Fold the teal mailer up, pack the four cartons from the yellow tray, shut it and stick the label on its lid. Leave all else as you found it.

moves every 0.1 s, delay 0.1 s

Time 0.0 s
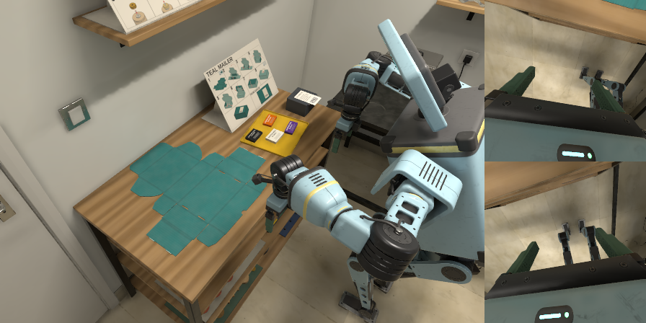C545 R596706487499600500561501579110e635662554 L530708403500600499561501579110e574647340

hold
R500497500 L500497500
R500490500e499501499 L500490500e499498498
R500482500e498498498 L500482500e498494496
R500476500500500501500e499490497 L500475500500500501500e498489496
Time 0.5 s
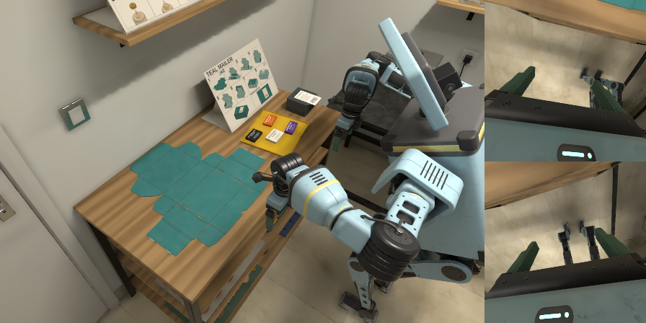C545 R596701487499600500561501579110e634662553 L530704403500600500561501579110e574646340

R500472500501500501500e500484496 L500472500e499486497
R500476500e501484496 L500476500e499486498
R500481499e502485497 L500481500e499487498
R500483500e502485498 L500483500e498488498
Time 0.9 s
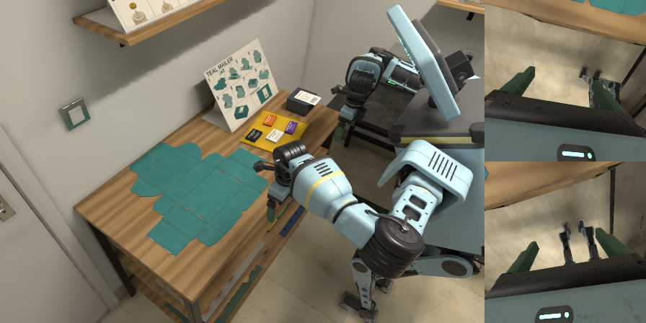C545 R596691487498600500561501579110e635655552 L530693403499600500561501579110e573640339

R500482500e503485498 L500482500e498487498
R500485500e503487498 L500485500e497487499
R500494500499500499500e502495498 L500494500500500499500e497493499
L500501500e498499500
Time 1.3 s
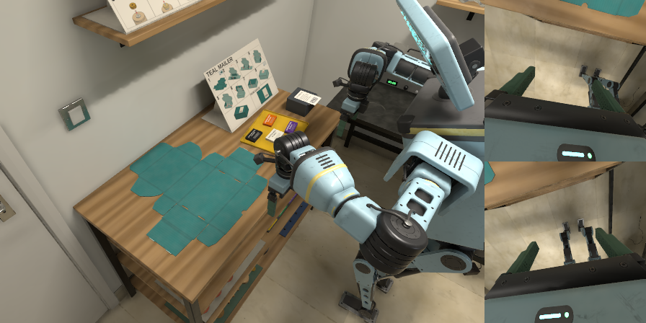C545 R596685487499600500561501579110e636650551 L530687403500600499561501579110e572635338

Le499502500
hold
L500498500
hold
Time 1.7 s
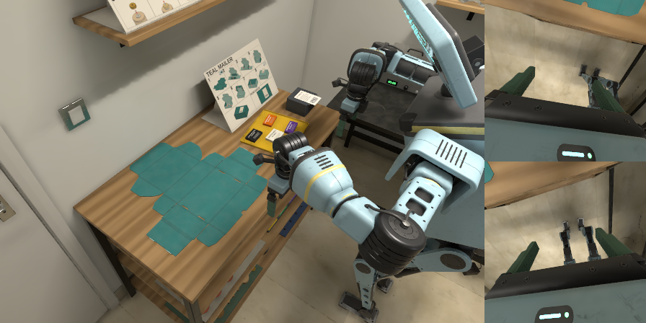C545 R596685487499600500561501579110e636650551 L530688403500600499561500579110e572635338

B500501500
B501503500
R500500499 B502506500
B503509500
B503512501
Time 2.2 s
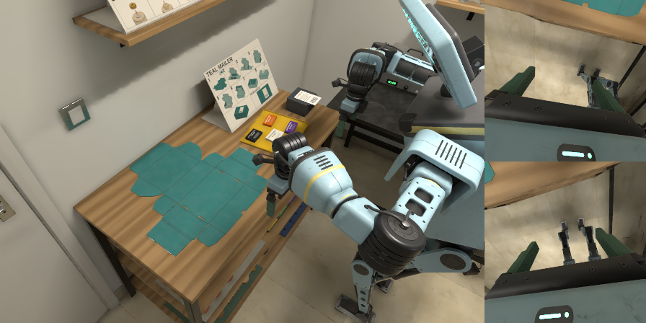C545 R595685486499600500561501579110e634650549 L529688402500600499561501579110e570635337

B504515501
B505518501
B505520500
B506522501
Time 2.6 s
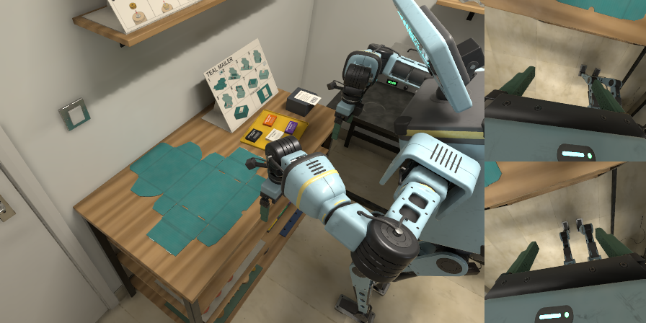C545 R589685481499600500561501579110e628650544 L523688397500600499561501579110e564635332

B507525501
B508527501
B508529501
B508531501
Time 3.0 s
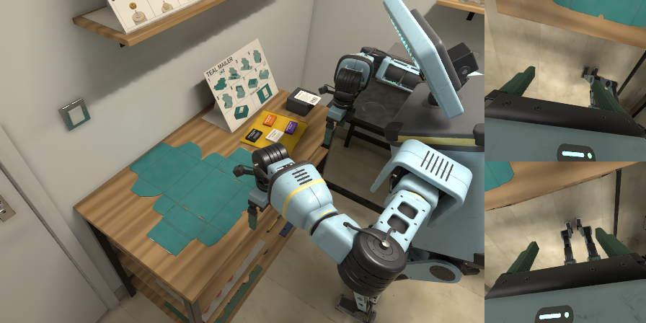C545 R580685474499600500561501579110e618650537 L514688390500600499561501580110e555635324

B509533501
B510535501
B510536501
B510537501
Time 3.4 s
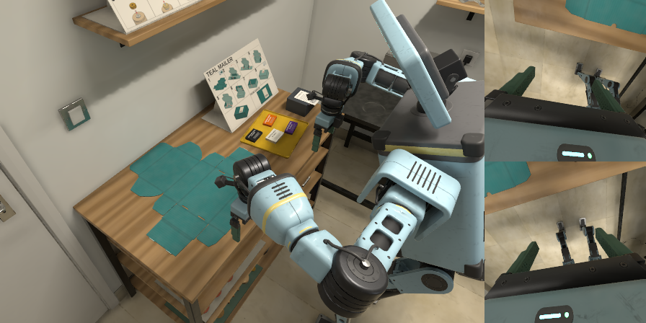C545 R567685465499600500561501580110e605650528 L502688380500600499560501580110e543635315

B510538502
B511539502
B511539501
B511539501
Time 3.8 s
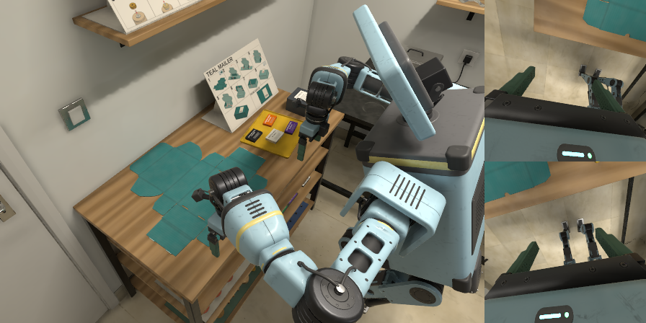C545 R553685454499600500560501580110e591650517 L488688369500600500560500580110e529635304

B511539501
B511540502
B510539502
B510539501
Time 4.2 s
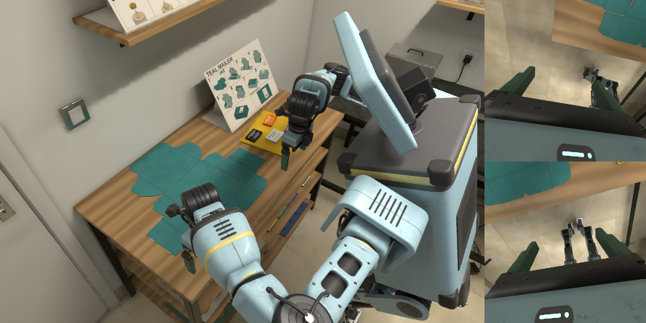C545 R539685443499600500560501580110e576650506 L474688357500600499560501580110e516635292

B510538501
B511537501
B510536502
B509534501
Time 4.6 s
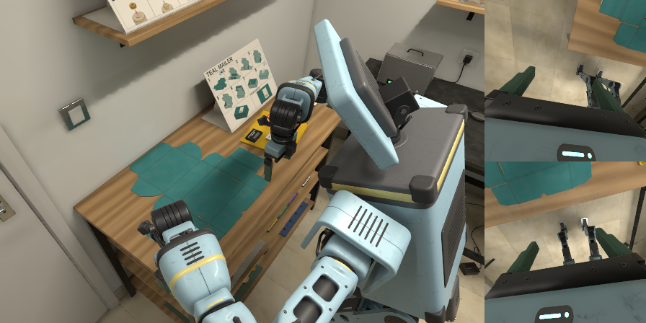C545 R525685432499600500560501580110e562650495 L461688346500600500559500580110e503635281

B509533501
B509531501
B508529501
B507527501
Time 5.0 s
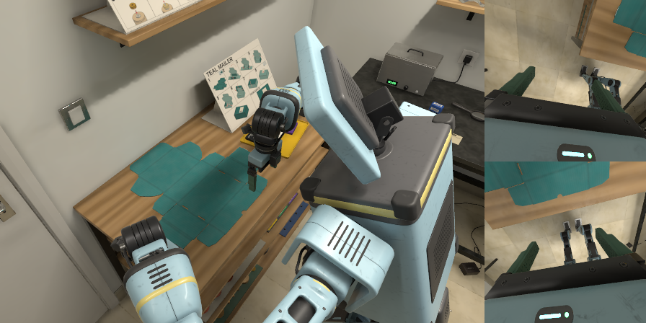C545 R514685422499600500559501581110e551650486 L450688336500600500559500581110e492635272

B507525501
B507523501
B506521501
B505518501
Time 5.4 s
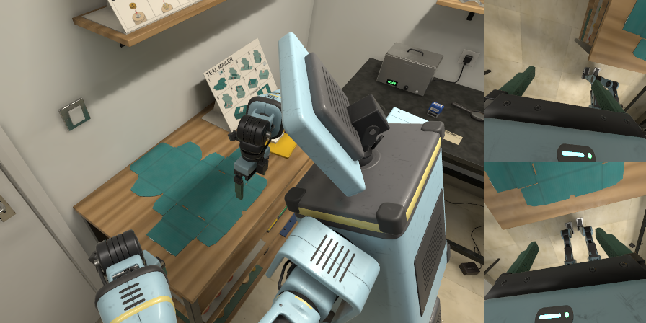C545 R505685415499600500559501581110e542650480 L441688329500600500559500581110e484635265

B504515500
B503512500
B502509500
B502506501
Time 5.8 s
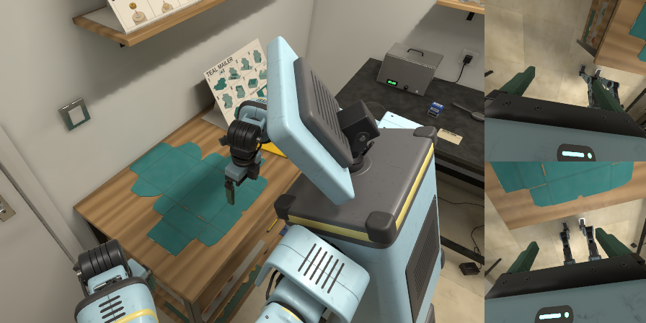C545 R500685411499600500559501581110e538650476 L436688325500600500559500581110e480635262

B501503500
hold
hold
hold
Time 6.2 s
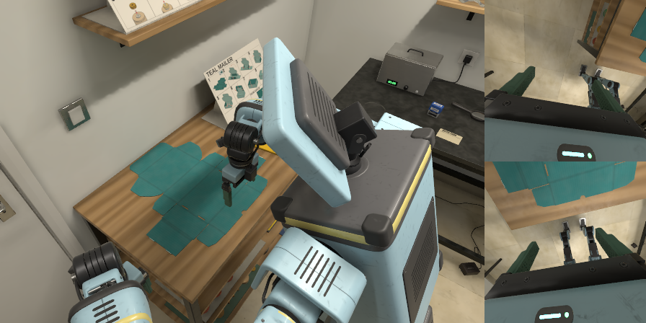C545 R499685411499600500559501581110e537650475 L435688324500600500559500581110e479635261

hold
hold
hold
R501500499499501500500
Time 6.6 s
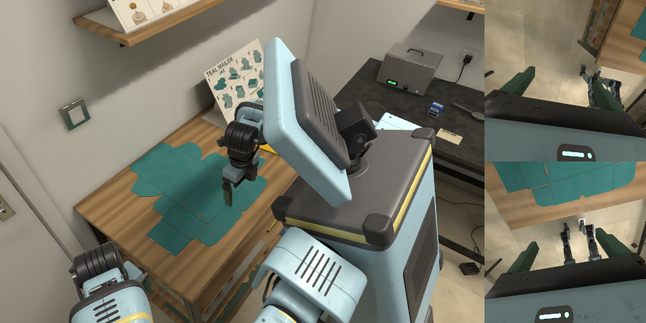C545 R499685411499600500559501581110e537650475 L435688324500600500559500581110e479635261

R502501497497502499500
R503501494495503498500e501499501
R504502491494504497500e502499503
R506502489492505496500e503500504
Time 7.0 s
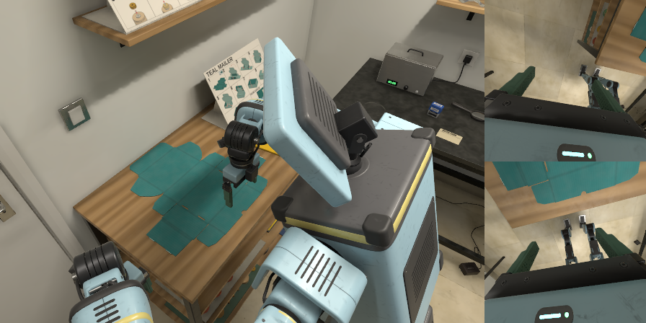C545 R500685409501600494562504579110e537650476 L435688324500600500559500581110e479635261

R507501486489507495500e503502504
R508499484487509494500e504501505
R510499481486511492500e505504507
R510496479484513490500e506504508
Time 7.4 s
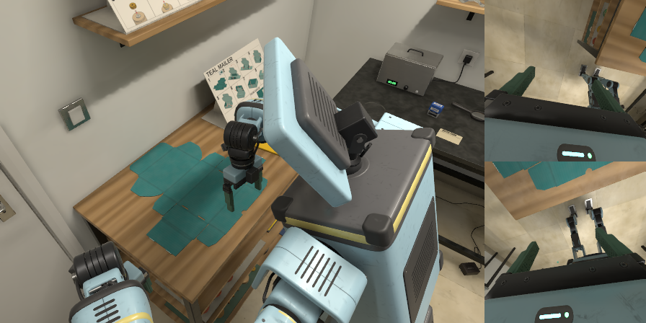C545 R503686402507597477571511570110e539651478 L435688324500600500559500581110e479635261

R510493477483515489500e506504508
R509489476482517487500e507505509
R508486475480518484500e507504508
R506481476479520482500e509504510
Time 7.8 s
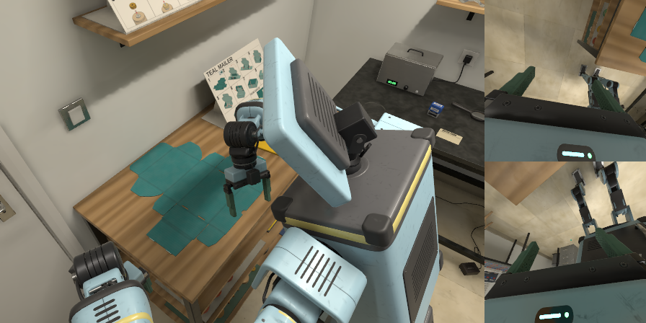C545 R507682392515585450587512548110e542653482 L435688324500600500559500581110e479635261

R503477477479522480500e509504510
R499472479478523477500e510505511
R494468482477525475500e510506510
R487466487476526472500e512506512
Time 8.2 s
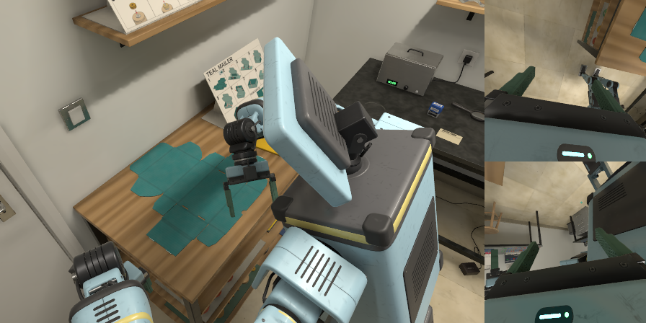C545 R508671382517558421599492515110e546654486 L435688324500600500559500581110e479635261

R481465493476526469500e512506512
R475464499476527466500e512507511
R468465506476528465500e513507511
R462470514475528463500e514506511
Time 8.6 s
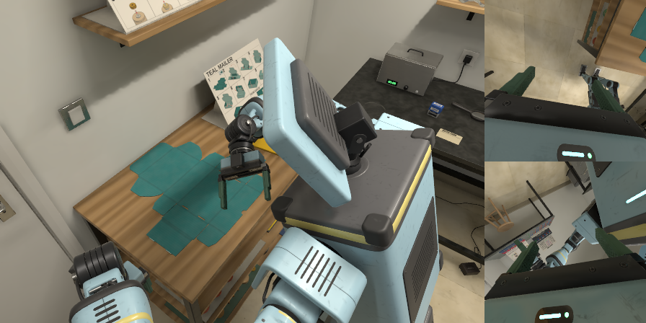C545 R499655380499521402584447488110e551656491 L435688324500600500559500581110e479635261

R457477523474528461500e514507511
R454483531473528460500e515507511
R452492539473528459500e515507511
R453503546473528459500e515506510
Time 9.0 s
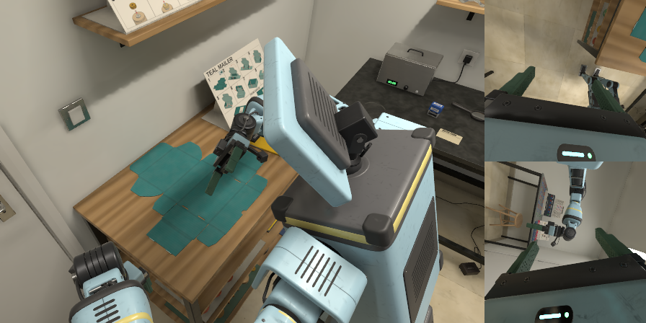C545 R480646391462494408533406493110e557658495 L435688324500600500559500581110e479635261

R455514552472528458500
R461523557472528459500
R468534559472529460500
R476543560473529460500
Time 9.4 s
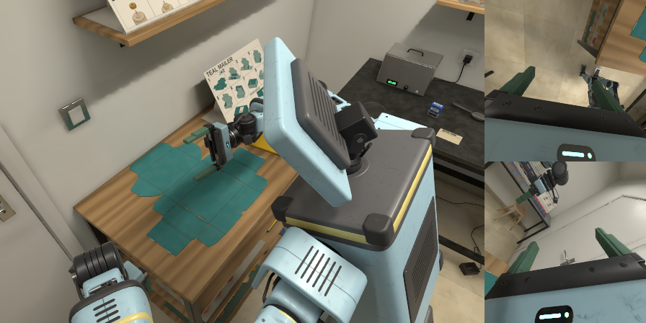C545 R462653415424496435476409534110e564661499 L435688324500600500559500581110e479635261

R485551560474529461500
R496555557475529463500
R507560553476529463500
R516560548478528465500
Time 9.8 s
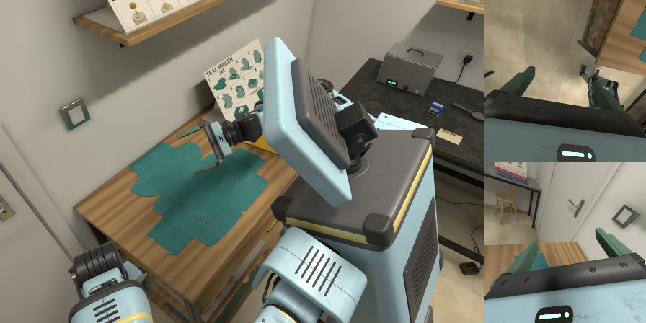C545 R457676440409526469460453579110e571663502 L435688324500600500559500581110e479635261

R525559544480528466500
R533556538482527467500e513501505
R538552532484526469500e512499505
R542547527486525471500
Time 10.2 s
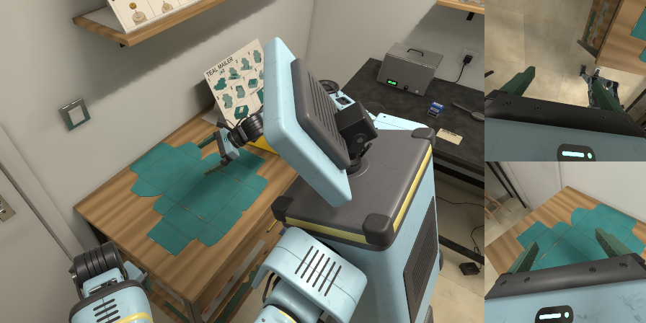C545 R469701458423563490485497599110e577664505 L435688324500600500559500581110e479635261

R546541522488524472500
R547534517490522474500
R546529513492519475500
R543524510493517477500
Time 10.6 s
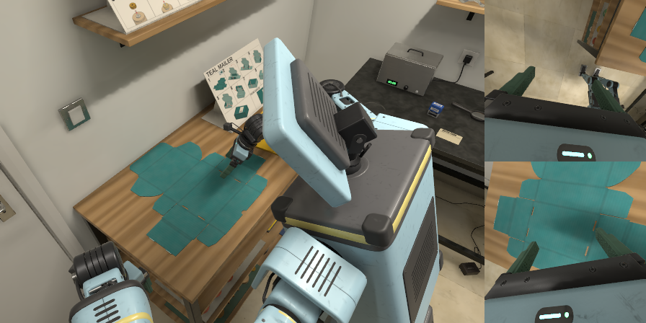C545 R489718467452588498522514596110e582665506 L435688324500600500559500581110e479635261

R540519507494516480500
R537515505496514482500
R533511504497511484500
R529508503497509486500
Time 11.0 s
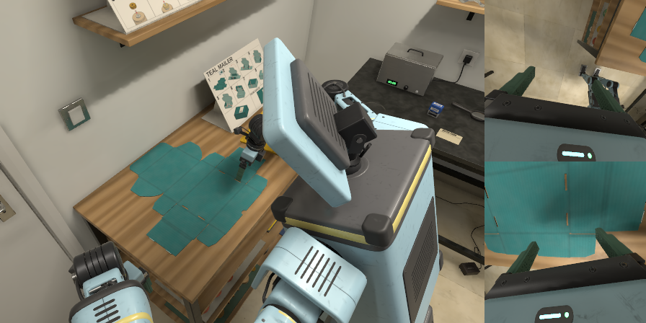C545 R506726470479598498548512587110e586666507 L435688324500600500559500581110e479635261

R524506502498508489500
R518504501499506491500
R512502500499504494500
R507501500499502496500
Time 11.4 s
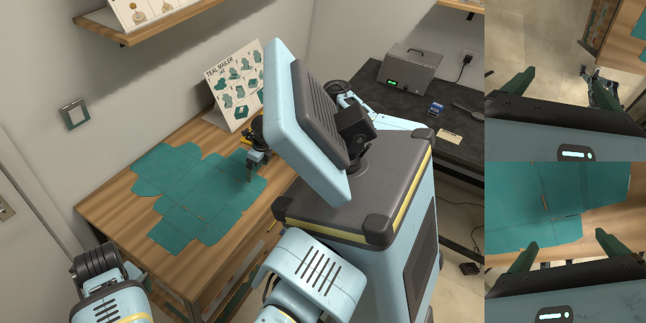C545 R516729470495600496558506581110e587666507 L435688324500600500559500581110e479635261

hold
hold
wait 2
L500501500
L499504500501498499500
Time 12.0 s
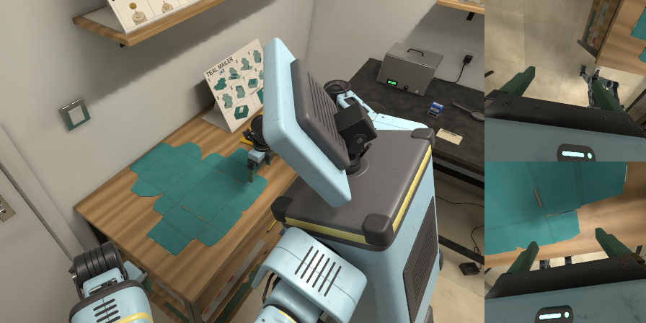C545 R517729470497600495559506580110e587666507 L435688324500600499559500581110e479635261

L499507501503496498500
L499510502504495497500e497517497
L499513502504494497500e496522497
L498517504504493496500e495521499
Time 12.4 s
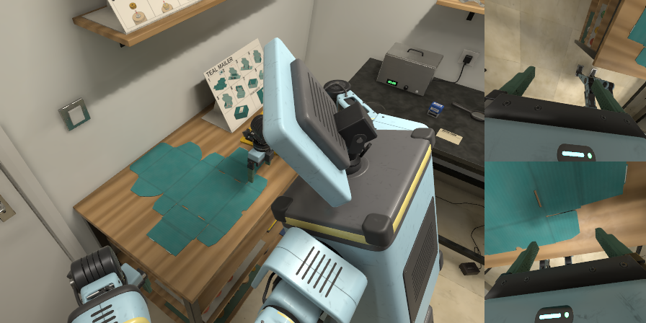C545 R517729470497600495559506580110e587666507 L435691325503600504554495584110e478642260

L498519506505493495500e495524500
L499522509506492493500e494529501
Re500497500 L500524513506491493500e492533503
R500499500 L500527517506491492500e491537506
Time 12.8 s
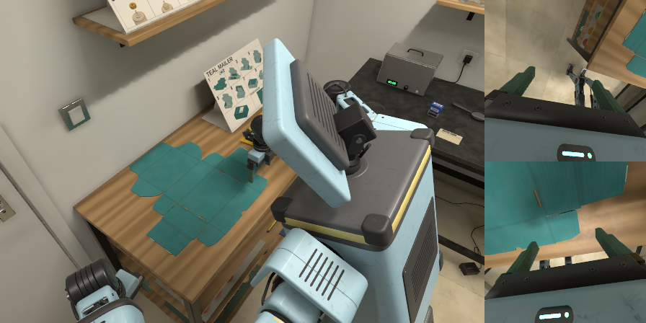C545 R517729470497600495559506580110e587666507 L434700328511599513542484589110e475654261

L500529521506492492500e490537510
L500531527506494491500e488539515
L500531532505495492500e487538519
L501531537505496493500e486537524
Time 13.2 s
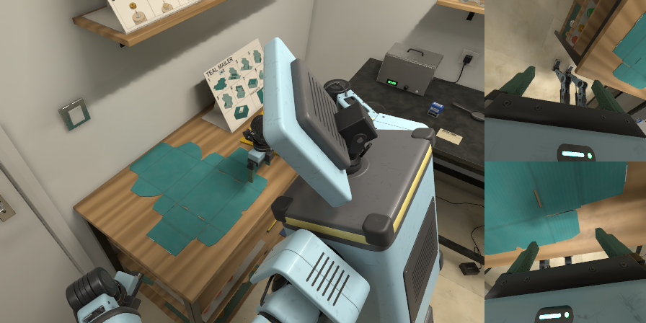C545 R517729470497600495559506580110e587666507 L434711336520595522531473591110e472667265

L502530543504497493500e485535529
L503529548503499493500e484533535
L505527553502501495500e483529541
L508523557501503496500e483525545
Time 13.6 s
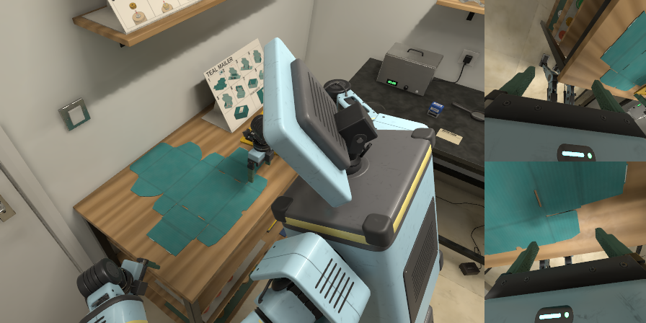C545 R517729470497600495559506580110e587666507 L435726357531591528523464590110e463685283

L511519560500504497500e483520549
L514516562499505499500e484515552
L515512561498506501500e486509553
L517508560497506502500e488504555
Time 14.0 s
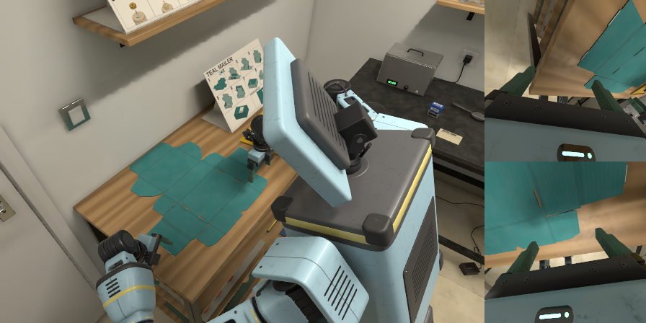C545 R517729470497600495559506580110e587666507 L441734383536590525528464589110e456692305

L518504558496507504500e490499555
L519502554496507506500e493494554
L519500551496507507500e496491552
L518497547496507508500e498488550
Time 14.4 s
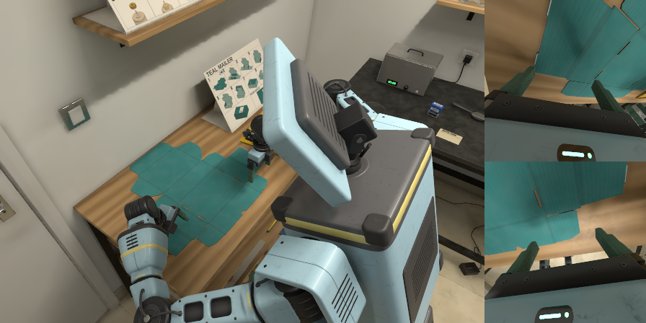C545 R517729470497600495559506580110e587665507 L448736408532593516539472588110e453690329

L517496542495506509500e500486547
L515494538496506510500e502484543
L513493534496506510500e504483539
L511493530497505510500e505484534
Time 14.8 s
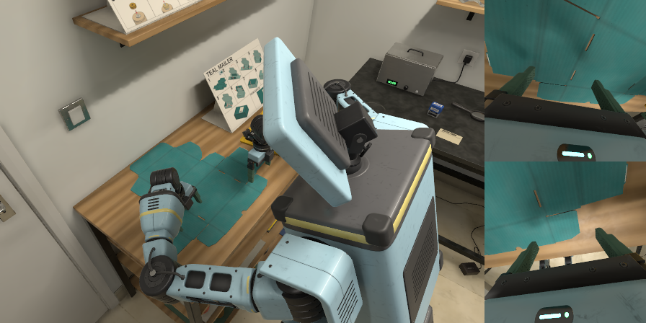C545 R517729470497600495559506580110e587666507 L456734426520598506551484585110e455683349

L509493525498504510500e505484529
L507493521498504509500e506486525
L506494518498503508500e506488521
L505495514499502506500e505490517
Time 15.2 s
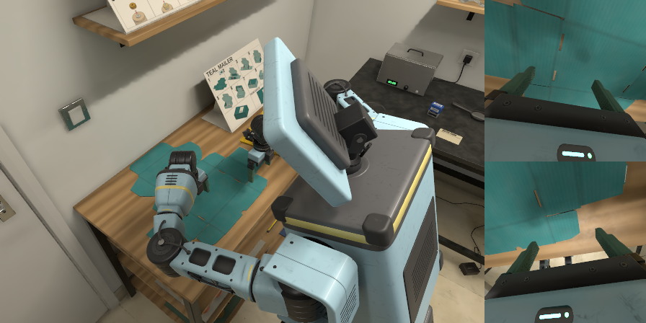C545 R517729470497600495559506580110e587666507 L459731436507600501557495582110e457677360

L503496510499502505500
L501497507
L502499503500500502500
L501499501500500501500
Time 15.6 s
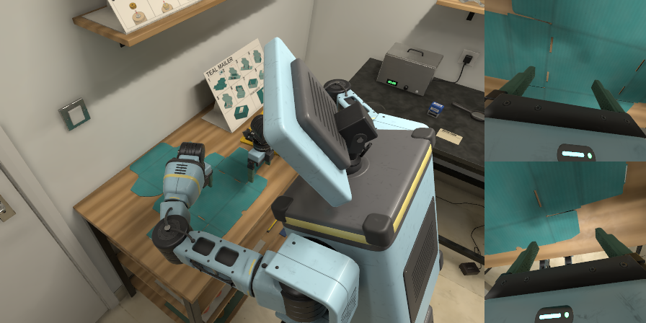C545 R517729470497600495559506580110e587666507 L460730441501600500559500581110e459675364

L500500500
hold
hold
R498514501500500500478 L499517497500500500493
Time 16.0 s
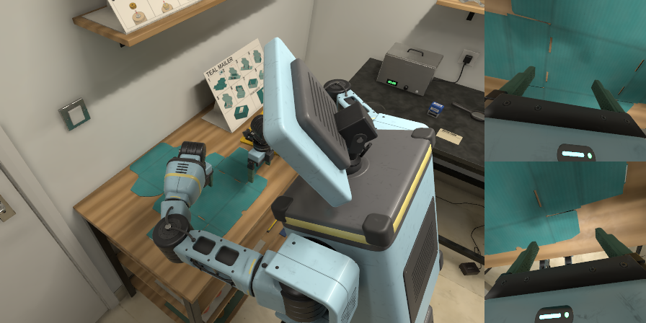C545 R517729470497600495559506580110e587666507 L461730441500600500559500580110e459675364

R497527502500500500475 L497533495500500500492
R498529501 L497535496
R498522500 L499526499
R500516500 L501521500
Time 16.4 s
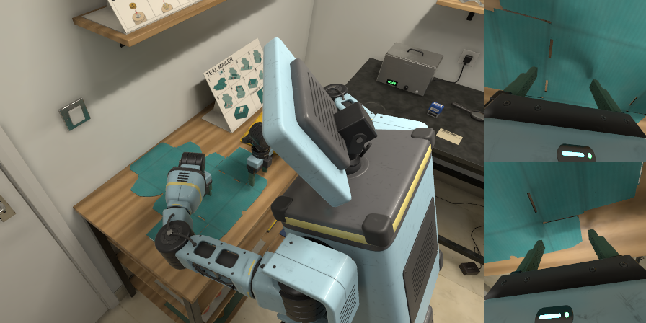C545 R515740471497600495559506580085e586671506 L460743439500600500559500581102e460682363

R501512500 L500516500e502505501
L500511500e501502500
R499503501
L500511500
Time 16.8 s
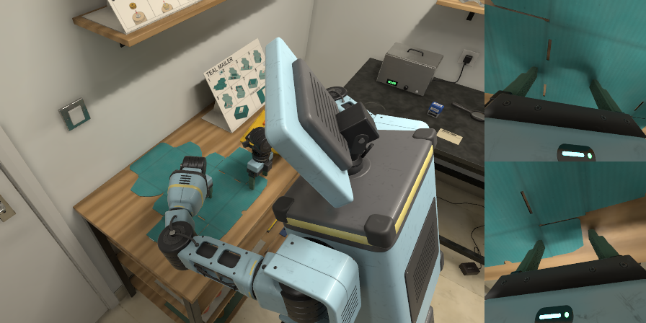C545 R516743471497600495559506580085e586672506 L460744439499600500559500580102e461682363

hold
hold
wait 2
R498500502
hold
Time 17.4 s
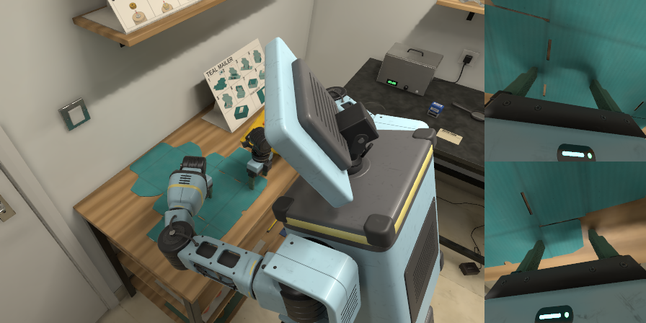C545 R516743471497600495559506580085e586673506 L460744439500600500559500580102e461682363

hold
hold
R499501501
R499503501
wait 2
